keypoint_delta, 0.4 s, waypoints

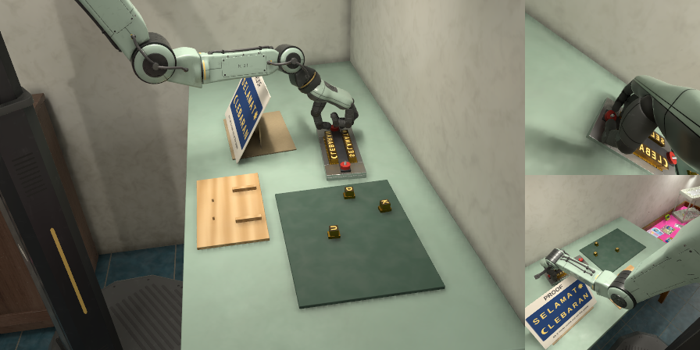R 148 732 1276, 0 100 0, 100 0 3, 9, tips 23 36 129, 23 76 131, 8 52 90, -14 49 80. Base. Camera 757, -5 56 83, 100 8 0

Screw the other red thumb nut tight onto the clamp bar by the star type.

R500501504494500500505500501t498496500i500503500m500500500r500500499 B500500501
